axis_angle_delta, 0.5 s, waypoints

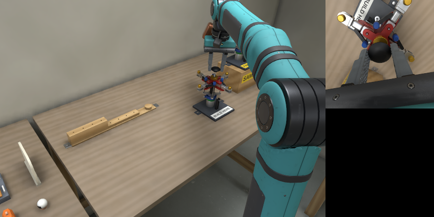R 547 -385 1038, 0 0 -100, 72 69 0, 36. Camera 0 378 1499, 60 -54 -59, -66 -76 2

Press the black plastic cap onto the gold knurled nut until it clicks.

position: 0.1 0.2 -0.2; rotation: 0.16 0.64 -0.75 0.3; gripper: 0.0
